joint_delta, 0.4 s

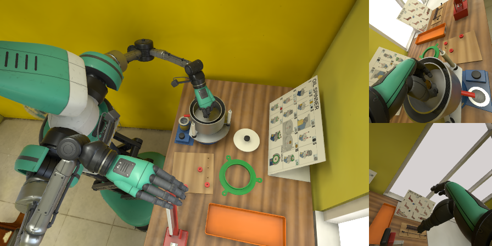R joints 133 63 -80 123 -113 93 -116, 450 -219 572, 49 -9 -87, 85 -15 50, 96, tips 15 -12 123, 21 106 124, 4 106 125, -13 107 122, -28 104 102. L joints 31 63 -22 113 83 -70 -22, 455 240 194, 0 1 -100, -60 80 0, 19, tips 15 -23 124, 15 -70 125, 6 -43 74, -10 -40 66, -21 -39 59. Torso joints 288. Base. Camera 574 -343 1129, -18 47 -86, 97 22 -8

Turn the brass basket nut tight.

R498498498497498498500500 L592419455388474455456501t500500500i499499500m500500500r500499499l500500499 B500500500
